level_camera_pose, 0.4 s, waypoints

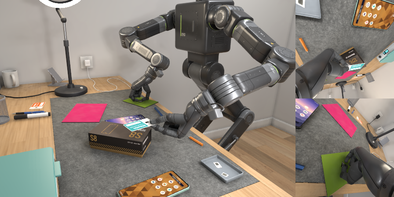R -36 376 1044, 3 99 10, -99 4 -11, 6, tips 17 32 107, 18 62 108, 7 44 73, -9 40 65, -21 39 59. L 22 287 606, -97 5 25, -7 -99 -8, 0, tips 16 -42 124, 17 -52 125, 6 -45 63, -10 -43 56, -22 -41 51. Camera 377, 0 32 95, 100 -1 0
R491594511503599510401504489006t500500500i500500500m500500500r500500500l500500500 L505572401403505525493401492000t500500500i500500500m500500500r500500500l500500500

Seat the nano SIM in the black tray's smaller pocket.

R491589511500600507401501489006i499499500m500500501r500501501 L505572401403505525493401492001t500483493i503519491m500500501r500501500
